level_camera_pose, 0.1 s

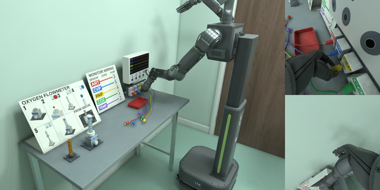R 327 25 1949, -78 34 -53, -40 40 83, 81, tips 13 -10 103, 18 89 104, 3 90 105, -11 90 102, -24 88 86. L 10 686 1683, -24 77 60, 51 -42 75, 4, tips 13 -29 104, 14 -53 105, 5 -38 53, -9 -36 48, -19 -35 43. Base. Camera 736, 1 40 92, 100 -1 0
R582506737422534447460540583081t500500500i500500500m500500500r500500500l500500500 L502672671476577560551458575004t500500500i500500500m500500500r500500500l500500500 B500500500

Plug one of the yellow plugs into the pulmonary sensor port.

L502671671476577560551458575000t504477490i504524489m500500501r500500499
